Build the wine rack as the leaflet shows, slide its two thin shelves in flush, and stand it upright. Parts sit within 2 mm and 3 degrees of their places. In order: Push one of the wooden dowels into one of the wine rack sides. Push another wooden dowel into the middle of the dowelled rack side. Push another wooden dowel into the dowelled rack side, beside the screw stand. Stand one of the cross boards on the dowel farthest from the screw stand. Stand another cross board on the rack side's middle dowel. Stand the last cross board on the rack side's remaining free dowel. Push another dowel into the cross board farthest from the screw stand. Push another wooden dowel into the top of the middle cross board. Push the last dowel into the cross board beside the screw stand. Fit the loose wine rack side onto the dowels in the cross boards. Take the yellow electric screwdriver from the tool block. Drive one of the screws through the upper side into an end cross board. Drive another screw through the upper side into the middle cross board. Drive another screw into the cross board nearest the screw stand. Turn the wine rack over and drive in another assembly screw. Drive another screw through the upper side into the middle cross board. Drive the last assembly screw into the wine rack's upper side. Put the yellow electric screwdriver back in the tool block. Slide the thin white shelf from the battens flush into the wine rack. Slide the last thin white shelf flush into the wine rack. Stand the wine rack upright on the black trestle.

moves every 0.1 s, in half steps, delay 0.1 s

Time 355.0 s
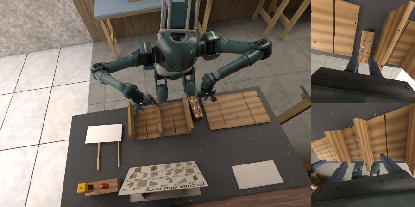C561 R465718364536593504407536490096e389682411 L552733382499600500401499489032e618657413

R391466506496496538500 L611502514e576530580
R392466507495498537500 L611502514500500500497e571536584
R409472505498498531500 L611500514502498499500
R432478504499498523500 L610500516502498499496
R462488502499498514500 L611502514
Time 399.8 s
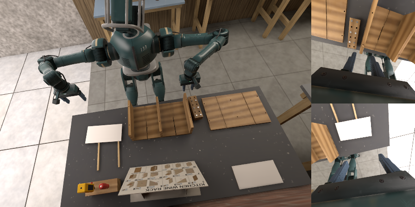C561 R361692366500600501401500486089e314667418 L525712390500600500401500486041e573663447

R500492500
hold
hold
hold
hold
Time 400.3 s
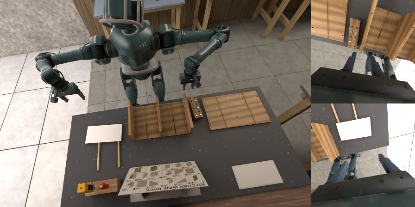C561 R361690366500600501401500486089e314663418 L525709390500600500401500486041e573659447

B500501500
B499504500
B498509500
B496514500
B495519500
B493523500
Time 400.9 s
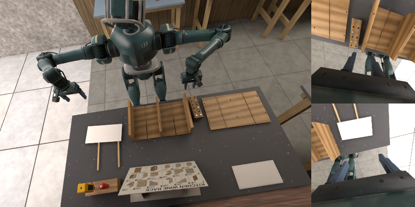C561 R364690367500600501401500486089e317663420 L528709392500600500401500486041e576659449

B492526499
B492530499
B491533500
L502500499 B490535500
B489537500
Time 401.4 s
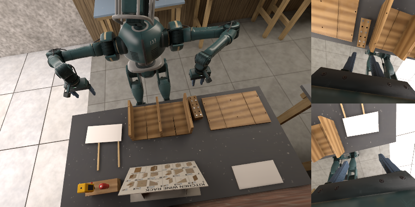C561 R377690373500600501401500487089e331663426 L541709397500600500401500486041e590659454

B489539499
B489539499
B490539500
B490538500
B490538500
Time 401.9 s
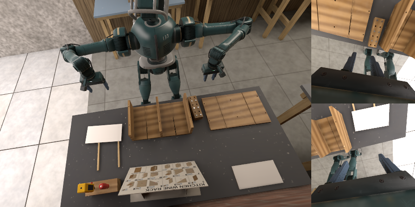C561 R396689382500600501401500487089e349663434 L561709405500600500401500486041e609659462

B490536499
B490534499
B491531500
B492528500
B493524500
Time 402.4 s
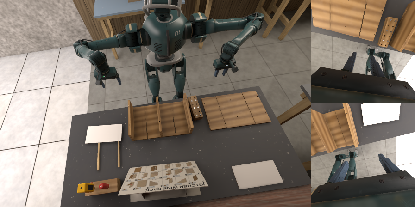C561 R413689390500600501401500487089e367663442 L578709413500600500401500486041e626659470

B495520500
B496515500
B497511500
B498506500
hold
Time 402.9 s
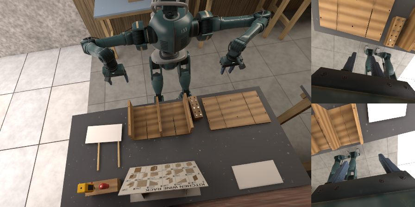C561 R423689394500600501401500487089e376663446 L587709417500600500401500486041e636659474

hold
hold
hold
hold
R523506496502504496495 L507510486496500498503
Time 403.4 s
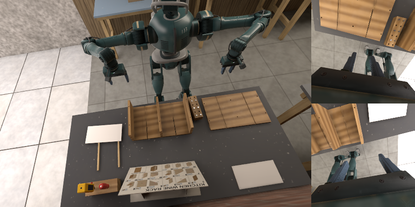C561 R423690394500600501401500487089e376663446 L588709417500600500401500486041e636659474

R549512489502508493485 L516522470490500498510
R578516482505512490500 L524534452486500499500
R596520479505516488489 L529540442483500499508
R605522477505516485500 L531544438480500499500
R605522477505516485489 L532544437479500497506
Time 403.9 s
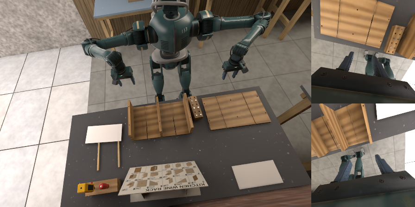C561 R435692391506600503400506493070e381660438 L591714410501600493401500486055e636661473

R605522477505518485500e539482447 L532544437479500497500
R606522476505518485489e543480449 L532544437479502497507
R605522477505518485500 L532544437479502497500
R605524477507516483490 L531542435479500497506
R604522476504516483500 L531542435479500497500e497506484
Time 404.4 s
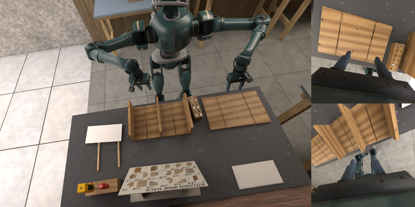C561 R465699385520598506403520511045e392656424 L600727392503596474401500487070e636665471

R604522473504518483489 L531542435479500497507e497504484
R605522474504518483500 L532542437477500499500
R604522476505516485489 L532542437477500499507
R604522476505516485500 L532542437479500497500
R605522474505518485492 L532540437479500497506
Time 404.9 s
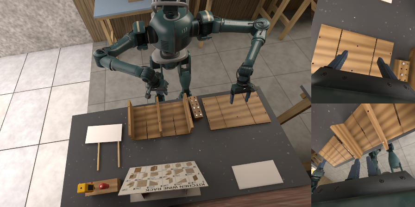C561 R492705379535593508409532526016e406657411 L609738376505590456401500488090e635668466

R604522473504518483500 L530540437479500497500
R601520475502516485493 L529540440479500497504
R584516480502514487500 L526534448482500497500
R563512484502510490500e542504484 L520524462486500499500
R533506489500506494500 L510512478
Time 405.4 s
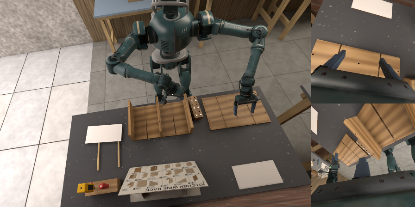C561 R518711374547588506419541541000e423661402 L617749361507581442401500488100e633673458

R512502495 L502504493497500500500
hold
L500498500
hold
hold
hold
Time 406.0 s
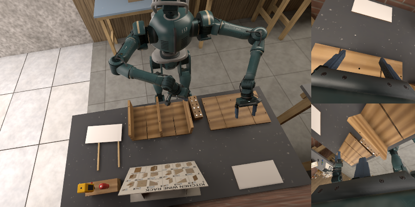C561 R523711373550587505421543543000e426661401 L618750358507579439401500488100e632674457

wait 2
R497500500
hold
L498498501
hold
L500500500
L500504497
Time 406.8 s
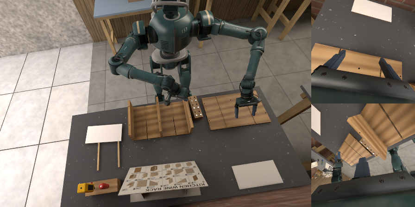C561 R522711373550587505421543543000e426661401 L618750358507579439401500488100e632674457

L501518483
L504536468e481510463
L503556449e466522440
L504570441e455534430
L502572448
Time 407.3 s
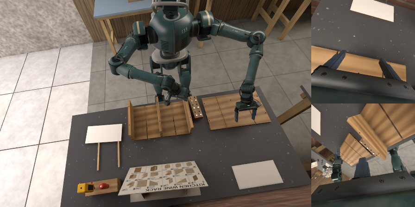C561 R522711373550587505421543543000e426661401 L618757352507579439401500488100e628677450

L502568466
L501554486
L500540503
L500522518500500500500
L498510534503500500500
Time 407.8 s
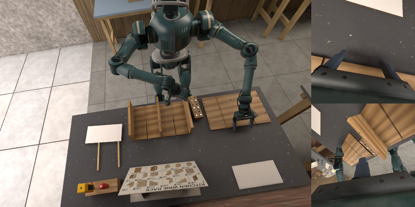C561 R522711373550587505421543543000e426661401 L619772345507579439401500489100e620686440

L496502546510500502500
L493504562518498503500
L492508576524498503500e524476527
L493514586525496502500e524476530
L494516593527498503500e525480534
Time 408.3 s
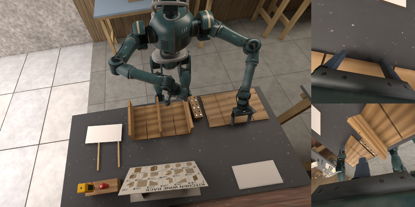C561 R522711372550587505421543543000e426661401 L617772355506583445401500488100e625683446

L492518597528498502500e523484536
L493520592527498503500e520488535
L493520586525498502500
L494518569520500501500
L497512548514502501500
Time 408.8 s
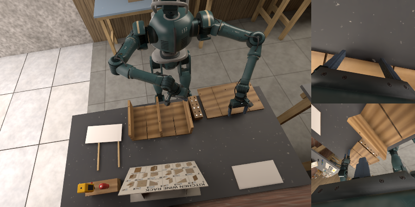C561 R522711372550587505421543543000e426661401 L615772374505592460401499485101e630678454

L500486527e510500520
L499462514e511494525
L495458512498498510500
L487474519487494522500
L480490538479488534500
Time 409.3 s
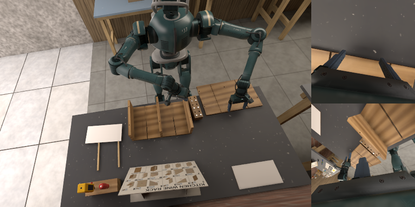C561 R523711373550587505421543543000e426661401 L615766379503593464401497485100e633677461

L475486551470486542500
L473480566467484545500
L471478576467482545500
L468476584469482543500
L467476587472484538500
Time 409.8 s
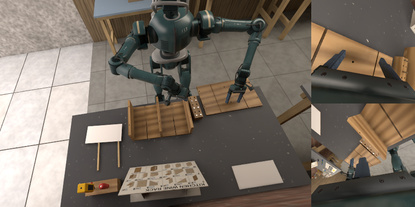C561 R522711373550587505421543543000e426661401 L608762394478578441412458478100e639678486

L473480572480488528500
L480488553487492519500
Re501500502 L483492541493494514500e495482528
L485492540495494512500e494482524
L481490551495494515500
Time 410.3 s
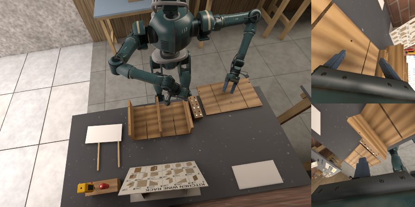C561 R522711372550587505421543543000e426661401 L602757411469561427427436478100e638675505

L475484572493490519500
L471484592496488522495
L469488599500486524500
L472498596503486524483
L479512585501482526500e490482519
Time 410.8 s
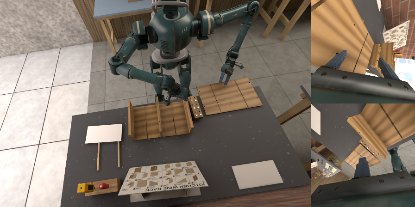C561 R522711373550587505421543543000e426661401 L596753431467552421442423474095e634666516

L484522570498476528477e502504496
L491526553489468530500e518526463
L497524540482460531484e529550430
L502518530478456527500e528572414
L507514523477452525493
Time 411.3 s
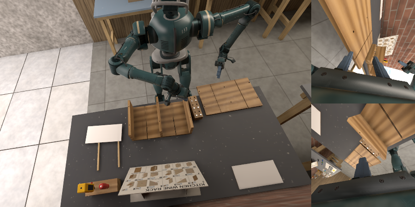C561 R522711373550587505421543543000e426661401 L593757448476539411471410468055e636669511

L509510519476450521500e506600425
L509506516478452517497e495598451
L508504515481458514500e489582475
L505502509487472509500e488556489
L503500503494486505500
